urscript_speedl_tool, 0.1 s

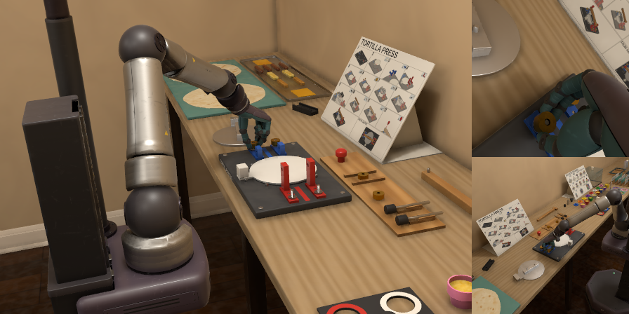R 8 634 1608, -2 100 -1, 77 2 64, 18, tips 13 30 124, 24 64 125, 7 62 124, -10 40 63, -21 39 57. Base. Camera 682, -3 39 92, 100 7 0

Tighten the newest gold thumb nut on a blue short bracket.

speedl(in_tool([0.005, 0.002, 0.000, -0.03, 0.04, 1.96]), a=5)
rq_move(248)
set_thumb([0.002, 0.015, -0.011])
set_index([0.000, 0.000, 0.000])
set_middle([0.000, 0.000, 0.000])
set_ring([0.000, 0.000, 0.000])
set_little([0.000, 0.000, 0.000])
set_base([0.000, 0.000, 0.00])
